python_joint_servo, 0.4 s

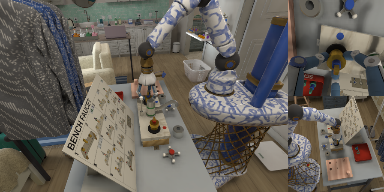R joints 7 25 23 112 -13 46 -57, 471 85 99, 0 0 -100, 18 98 0, 34, tips 0 -25 145, 23 12 146, -22 11 146. Torso joints 519. Base. Camera 446 729 536, 6 -83 -56, -100 -4 -4
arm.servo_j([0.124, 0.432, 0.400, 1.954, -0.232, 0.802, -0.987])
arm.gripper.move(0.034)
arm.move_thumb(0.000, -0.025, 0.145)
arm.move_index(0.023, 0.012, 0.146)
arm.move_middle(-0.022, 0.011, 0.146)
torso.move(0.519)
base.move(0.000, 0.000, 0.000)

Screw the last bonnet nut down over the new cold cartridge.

arm.servo_j([-0.035, 0.412, 0.211, 1.954, -0.118, 0.791, -0.235])
arm.gripper.move(0.019)
arm.move_thumb(0.000, -0.002, 0.134)
arm.move_index(-0.008, -0.004, 0.127)
arm.move_middle(0.009, -0.003, 0.127)
